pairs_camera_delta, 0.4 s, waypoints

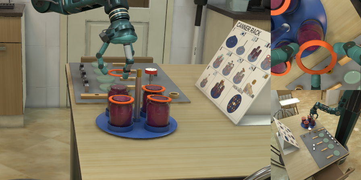R -50 -59 1394, -6 95 31, -49 -30 82, 66, tips 0 -40 152, 36 21 152, -36 21 152. Base. Camera 509, 5 -95 -30

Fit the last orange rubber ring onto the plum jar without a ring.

position x=+0 y=+17 z=-18 rotation rx=-0.7 ry=+3.3 rz=+1.1 grip=-14 thumb thumb_x=+0 thumb_y=+11 thumb_z=-2 index index_x=-15 index_y=-9 index_z=-4 middle middle_x=+15 middle_y=-9 middle_z=-4 | base forward=+0 left=+0 turn_left=+0.0
